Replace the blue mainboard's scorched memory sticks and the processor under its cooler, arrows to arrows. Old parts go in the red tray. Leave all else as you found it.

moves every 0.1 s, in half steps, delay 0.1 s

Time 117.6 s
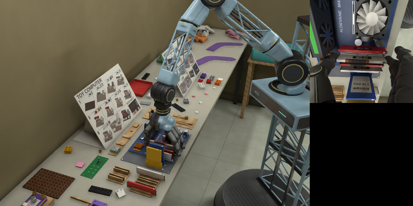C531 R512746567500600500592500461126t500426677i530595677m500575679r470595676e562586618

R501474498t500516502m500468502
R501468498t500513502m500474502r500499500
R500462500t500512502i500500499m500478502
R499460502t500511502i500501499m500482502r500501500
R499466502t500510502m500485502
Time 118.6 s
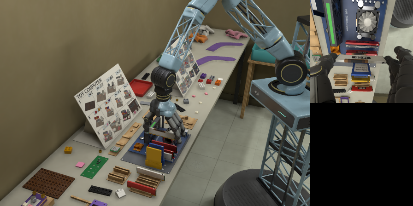C531 R512726567500600500592500461128t500423677i530594677m500574679r470594677e572574621

R502442574500534500500t500508501
R502470594500544500500m500488502
R502490604501548498500
R503498605501550498500
R503500605500550500500e526490535
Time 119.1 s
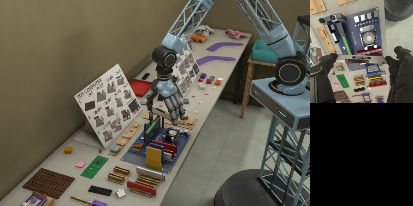C531 R513713591500600500571500429129t500423676i530594676m500575678r470594677e588564630

R503500605500548500500
R504500608500548500500
R502500604501548498500
R503498605503548500500
R502500607502548501500
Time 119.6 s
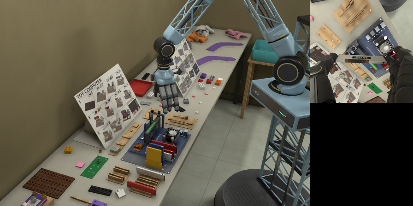C531 R513713620501600500531500405129t500423676i530594676m500575678r470594677e593562638

R503500605502548501500
R503500605501548498500
R503500605501548498500
R503500605502548501500
R504498604502548501500
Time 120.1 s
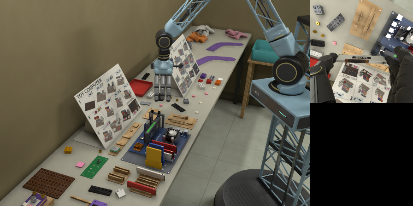C531 R514713649501600500486500401129t500423676i530594676m500575678r470594677e596563645

R501498598502546501500
R501500578501536498500
R502500554501524498500
R502500527502512501500
hold
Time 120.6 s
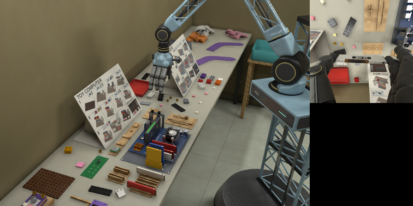C531 R515713669501600500454500411129t500423676i530594676m500575678r470594677e597565650

hold
hold
hold
R500490500
R495480504
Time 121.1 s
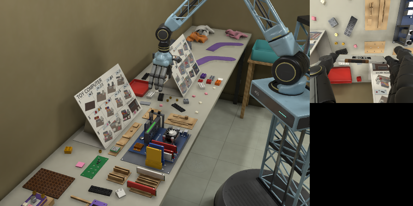C531 R515713670500600500454500411129t500423676i530594676m500575678r470594677e597565649

R475478526502502501500
R451482551502506504500
R434484568502506504500
R429480574502506507500
R429480574504506508500
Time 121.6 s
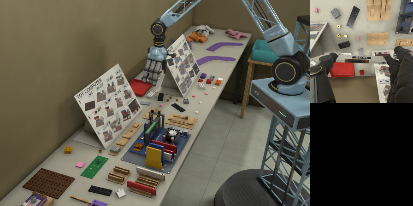C531 R506708679498600502451500413129t500423676i530594676m500575678r470594677e594567652

R432484577504506508500
R440502580505506506500
R451524581505506506500
R462550577505504506500
R472568574505504506500
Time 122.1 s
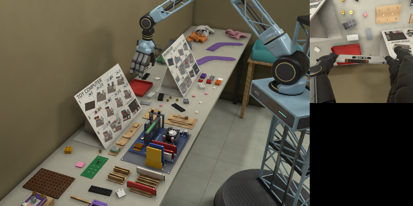C531 R488708703492600505446500416129t500423676i530594676m500575678r470594677e584582663

R477578570504504505500
R479578567502504507500
R479580567504504508500
R481578566505504506500
R481572561504504505500
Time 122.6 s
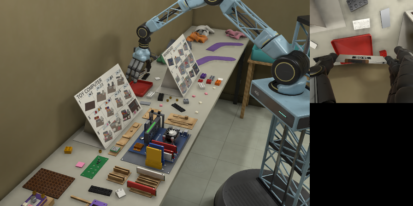C531 R481729722488599508443500418129t500423676i530594676m500575678r470594677e577601674

R484564551
R490552530502502504500
R497538508
R500518497
R501504498
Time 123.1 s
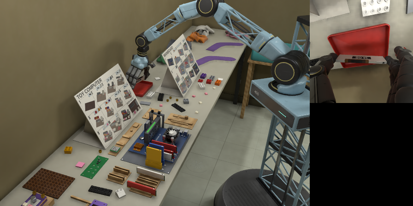C531 R478742731486599509441499419129t500423676i530594676m500575678r470594677e574612679

hold
hold
R500514500
R502530501
R502536501
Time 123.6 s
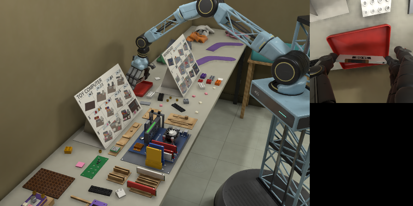C531 R478744731486599510441499419129t500423676i530594676m500575678r470594677e573613679

R502530501
R501518498
R500506500
hold
hold
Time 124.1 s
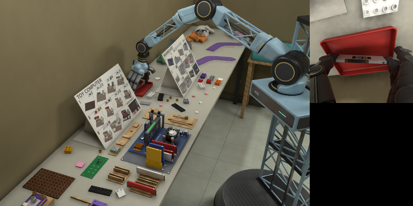C531 R478751731486599509441499419129t500423676i530594676m500575678r470594677e572616680

Rt500505501m500491502
R501498498t500502501m500497501
Rt500499500m500501500
R500500500
R500500500t500499500
R500498500m500501500
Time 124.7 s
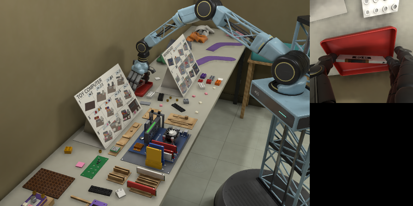C531 R478751731486599509441499419132t500422676i530594676m500577678r470594677e572616680

R500492500t500498500m500502500e506496502
R500486500e506492502
R500476500t500497500i500514493m500504500r500514493e507486500
R500468500t500497500i500520489r500519489e507482498
R501466498i500520488r500522486e508480496
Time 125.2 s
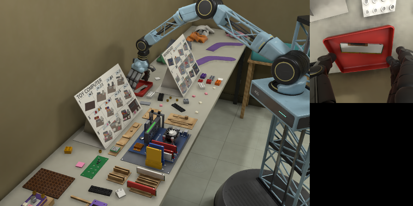C531 R478747731486598510441499419139t500419676i530602673m500581678r470602673e573615680

R501466498t500498500i500516489r500515489e508480496
R500470500i500511491r500511491e506484495
R501470498t500499500i500507494r500507494e506482495
R509456482501494498500i500503497e516462489
R518434463501490498500i500503497
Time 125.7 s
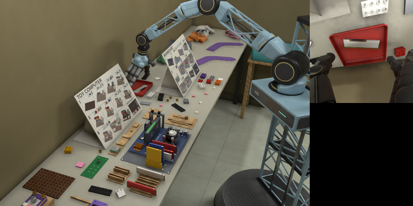C531 R479738731486599510441499419143t500416676i530621661m500582678r470623658e575609679

R525416451498488499500i500505496
R527412445498486499500
R527412445498486499500
R527412440498484496500
R524428428498482496500
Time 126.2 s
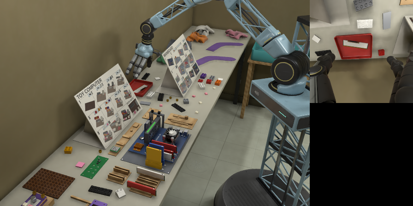C531 R486713715485599508454500411143t500416676i530623658m500582678r470624657e587586670

R521450413498478496500
R514476398498474496500
R511492393500474497500
R509500392500474497500
R511498393501472496500
